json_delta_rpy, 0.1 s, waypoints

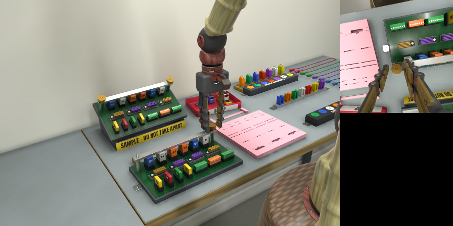R 520 -47 93, -1 0 -100, 16 99 0, 39. Base. Camera -160 514 589, 77 -45 -46, -53 -84 -6

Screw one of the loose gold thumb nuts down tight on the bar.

{"arm": {"position": {"x": -0.4, "y": 0.6, "z": 0.6}, "rotation": {"roll": 0.3, "pitch": 0.0, "yaw": 51.7}}, "base": {"forward": -0.1, "left": 0.0, "turn_left": 0.0}}
